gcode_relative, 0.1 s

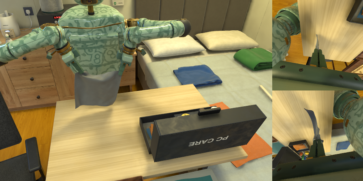R 373 -88 278, -1 41 -91, -100 -4 0, 2. L 378 109 245, -3 -33 -94, 100 -8 0, 2. Base. Camera 1301 -11 811, -79 17 -59, 21 98 0

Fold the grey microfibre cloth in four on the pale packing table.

T1 G91 G1 X-2.1 Y-1.5 Z-6.1 A0.0 B0.0 C3.4 S5.5
T2 G91 G1 X-4.1 Y0.9 Z3.5 A2.5 B-0.2 C0.5 S0.0
